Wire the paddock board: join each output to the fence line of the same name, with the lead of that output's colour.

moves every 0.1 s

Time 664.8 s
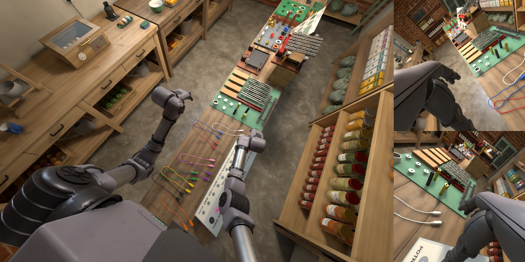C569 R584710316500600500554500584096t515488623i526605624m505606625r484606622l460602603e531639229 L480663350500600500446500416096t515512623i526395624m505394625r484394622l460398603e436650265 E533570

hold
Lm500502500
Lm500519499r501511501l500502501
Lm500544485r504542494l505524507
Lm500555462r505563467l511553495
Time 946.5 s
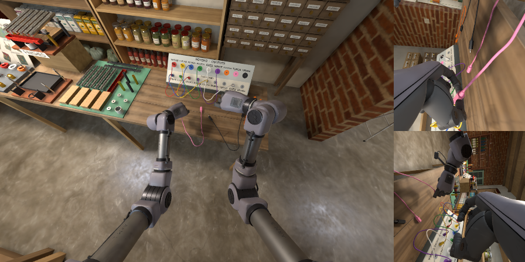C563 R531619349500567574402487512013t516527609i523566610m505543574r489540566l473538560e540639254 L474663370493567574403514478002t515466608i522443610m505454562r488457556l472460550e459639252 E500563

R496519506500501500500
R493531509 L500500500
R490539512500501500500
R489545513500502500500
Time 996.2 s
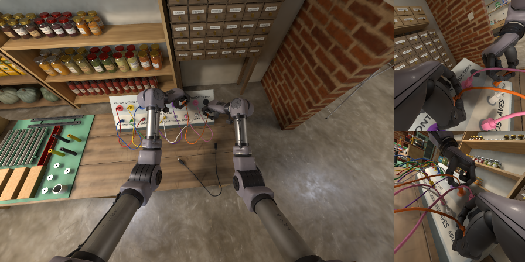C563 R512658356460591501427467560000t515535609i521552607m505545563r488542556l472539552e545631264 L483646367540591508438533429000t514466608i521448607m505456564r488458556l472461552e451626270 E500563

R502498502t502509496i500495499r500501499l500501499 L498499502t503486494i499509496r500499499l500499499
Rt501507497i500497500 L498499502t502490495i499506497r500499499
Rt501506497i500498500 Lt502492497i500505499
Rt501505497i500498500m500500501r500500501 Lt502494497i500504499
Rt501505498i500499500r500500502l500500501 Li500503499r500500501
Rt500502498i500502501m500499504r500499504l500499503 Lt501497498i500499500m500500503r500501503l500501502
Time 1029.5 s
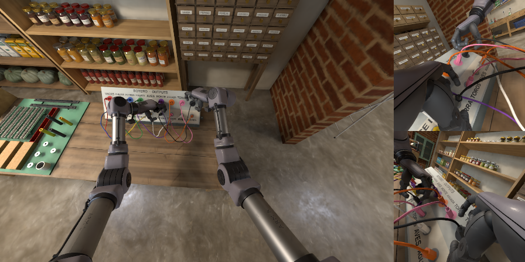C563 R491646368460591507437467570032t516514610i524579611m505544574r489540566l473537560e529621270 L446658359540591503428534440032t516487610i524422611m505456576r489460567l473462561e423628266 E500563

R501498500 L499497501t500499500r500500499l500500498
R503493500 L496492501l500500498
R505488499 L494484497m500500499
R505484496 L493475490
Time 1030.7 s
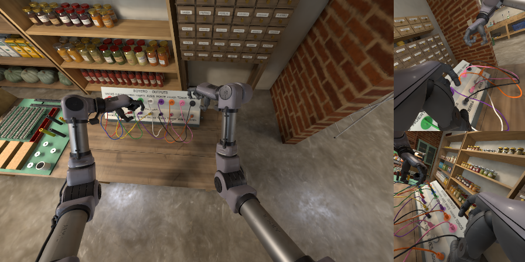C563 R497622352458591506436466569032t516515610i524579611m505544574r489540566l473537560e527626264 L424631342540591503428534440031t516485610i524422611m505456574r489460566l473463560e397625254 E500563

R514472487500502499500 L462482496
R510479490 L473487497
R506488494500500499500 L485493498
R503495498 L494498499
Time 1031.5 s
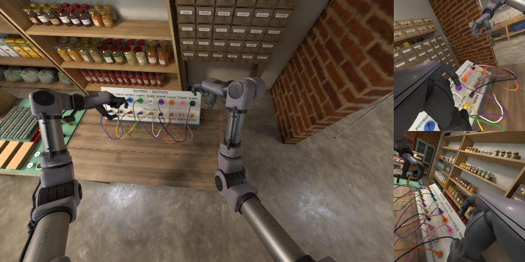C563 R502613347460591507437467570032t516515610i524579611m505544574r489540566l473537560e527625265 L412625341541591502428534440031t516485610i524422611m505456574r489460566l473463560e388618253 E500563

hold
hold
hold
hold
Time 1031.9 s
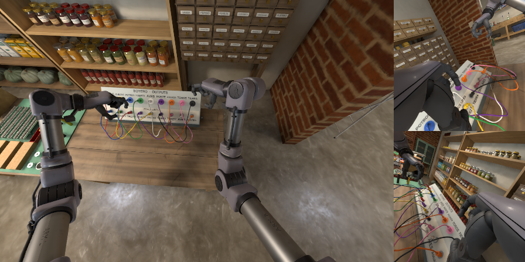C563 R502613347460591507437467570032t516515610i524579611m505544574r489540566l473537560e527625265 L412625341541591502428534440031t516485610i524422611m505456574r489460566l473463560e388618253 E500563

done
